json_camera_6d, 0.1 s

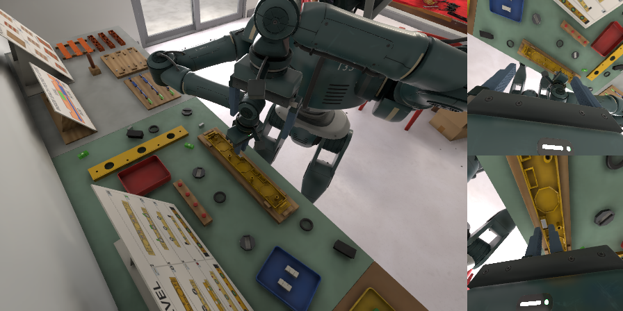R 22 -22 845, -13 54 83, -79 46 -42, 15. L 53 -73 514, -5 63 77, -85 -43 30, 110. Base. Camera 707, 5 -63 -77
{"right": {"position": [0.022, -0.022, 0.845], "rotation": [0.605, 0.706, -0.369, -0.786, 0.455, -0.419], "gripper": 0.015}, "left": {"position": [0.053, -0.073, 0.514], "rotation": [-0.521, 0.645, -0.559, -0.852, -0.429, 0.299], "gripper": 0.110}, "base": [0.000, 0.000, 0.000]}

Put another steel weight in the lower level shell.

{"right": {"position": [-0.006, -0.042, 0.837], "rotation": [0.534, 0.738, -0.412, -0.836, 0.388, -0.388], "gripper": 0.019}, "left": {"position": [0.053, -0.073, 0.514], "rotation": [-0.521, 0.645, -0.559, -0.852, -0.429, 0.299], "gripper": 0.110}, "base": [0.000, 0.000, 0.000]}
